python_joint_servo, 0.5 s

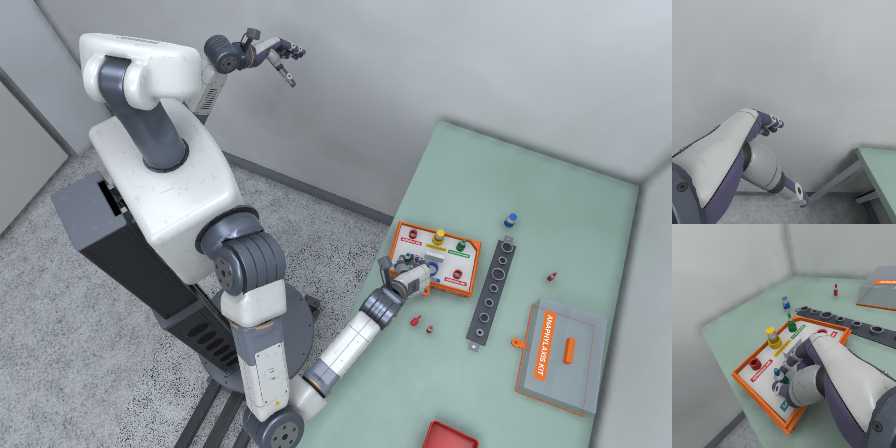R joints -30 37 8 124 41 -33 59, 432 -279 65, 37 68 -64, 87 -49 -1, 3, tips 15 34 124, 16 59 125, 6 45 63, -10 43 56, -22 42 51. L joints -1 21 19 139 27 -83 66, 483 306 233, 53 -52 -67, -70 -71 0, 96, tips 15 12 123, 21 -106 124, 4 -106 125, -13 -107 122, -28 -104 102. Torso joints 779. Base. Camera 32 -570 1171, 25 39 -89, 82 -57 -2
right.servo_j([-0.531, 0.647, 0.146, 2.158, 0.709, -0.572, 1.022])
right.gripper.move(0.003)
right.move_thumb(0.015, 0.034, 0.124)
right.move_index(0.016, 0.059, 0.125)
right.move_middle(0.006, 0.045, 0.063)
right.move_ring(-0.010, 0.043, 0.056)
right.move_little(-0.022, 0.042, 0.051)
left.servo_j([-0.015, 0.374, 0.337, 2.429, 0.474, -1.453, 1.159])
left.gripper.move(0.096)
left.move_thumb(0.015, 0.012, 0.123)
left.move_index(0.021, -0.106, 0.124)
left.move_middle(0.004, -0.106, 0.125)
left.move_ring(-0.013, -0.107, 0.122)
left.move_little(-0.028, -0.104, 0.102)
torso.move(0.779)
base.move(0.000, 0.000, 0.000)

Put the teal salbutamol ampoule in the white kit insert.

right.servo_j([-0.530, 0.646, 0.145, 2.157, 0.708, -0.572, 1.022])
right.gripper.move(0.009)
right.move_thumb(0.015, 0.029, 0.125)
right.move_index(0.016, 0.064, 0.126)
right.move_ring(-0.010, 0.042, 0.056)
right.move_little(-0.021, 0.041, 0.051)
left.move_middle(0.004, -0.107, 0.125)
left.move_little(-0.028, -0.104, 0.103)
